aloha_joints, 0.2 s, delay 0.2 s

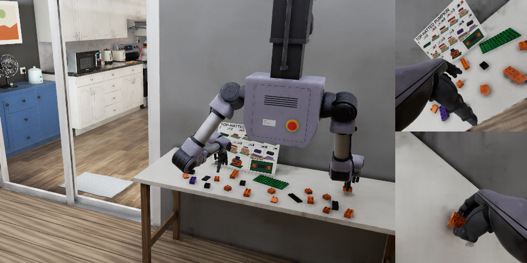R joints 19 5 66 7 -48 -4, 587 -313 42, 1 0 -100, 100 1 1, 25, tips 14 27 124, 22 67 125, 5 67 125, -11 40 59, -27 38 55. L joints -31 29 129 12 -59 21, 331 349 148, 0 0 -100, -100 0 0, 96, tips 15 12 123, 26 -105 124, 5 -106 125, -16 -106 122, -40 -102 103. Torso joints 528. Base. Camera -1448 -200 929, 89 35 -30, 37 -93 2
[-0.547, 0.498, 2.251, 0.207, -1.026, 0.360, 1.00, 0.015, 0.012, 0.123, 0.026, -0.105, 0.124, 0.005, -0.106, 0.125, -0.016, -0.106, 0.122, -0.040, -0.102, 0.103, 0.326, 0.088, 1.159, 0.123, -0.835, -0.067, 0.27, 0.014, 0.027, 0.124, 0.022, 0.067, 0.125, 0.005, 0.067, 0.125, -0.011, 0.040, 0.059, -0.027, 0.038, 0.055, 0.528, 0.000, 0.000, 0.000]

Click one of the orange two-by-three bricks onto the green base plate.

[-0.546, 0.496, 2.250, 0.206, -1.026, 0.359, 1.00, 0.015, 0.012, 0.123, 0.026, -0.105, 0.124, 0.005, -0.106, 0.125, -0.016, -0.106, 0.122, -0.040, -0.102, 0.103, 0.130, 0.058, 1.471, -0.222, -1.009, 0.483, 0.11, 0.019, 0.059, 0.111, 0.020, 0.048, 0.119, 0.005, 0.051, 0.118, -0.011, 0.041, 0.057, -0.027, 0.039, 0.052, 0.528, 0.000, 0.000, 0.000]
